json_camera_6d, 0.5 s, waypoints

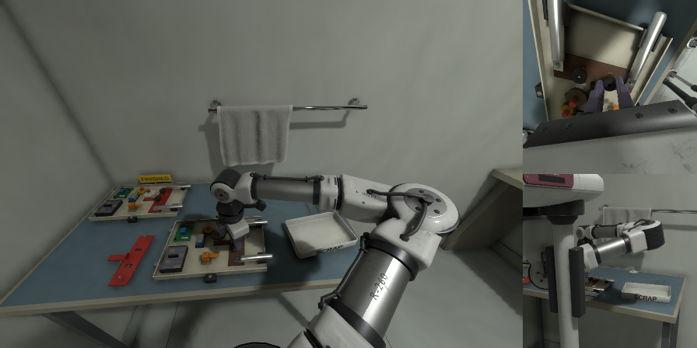R -79 213 543, 1 83 56, 53 47 -70, 22. Base. Camera 519, 0 -83 -56
{"arm": {"position": [-0.079, 0.213, 0.543], "rotation": [0.845, -0.306, 0.438, 0.534, 0.471, -0.702], "gripper": 0.022}, "base": [0.000, 0.000, 0.000]}

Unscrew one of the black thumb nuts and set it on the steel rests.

{"arm": {"position": [-0.079, 0.213, 0.543], "rotation": [-0.198, -0.548, 0.813, 0.980, -0.117, 0.160], "gripper": 0.012}, "base": [0.000, 0.000, 0.000]}
